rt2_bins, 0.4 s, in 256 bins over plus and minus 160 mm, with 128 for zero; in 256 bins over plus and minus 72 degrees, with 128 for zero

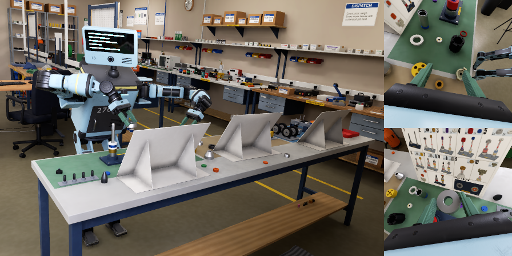R 655 -146 1049, 60 34 -72, 49 -87 0, 55. L 521 306 951, 3 -69 -73, -100 -3 0, 73. Base. Camera 2011 -872 1438, -75 62 -25, 62 78 9

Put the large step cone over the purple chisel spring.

0 74 150 111 128 129 128 151 125 189 108 128 129 153 87 128 128 128
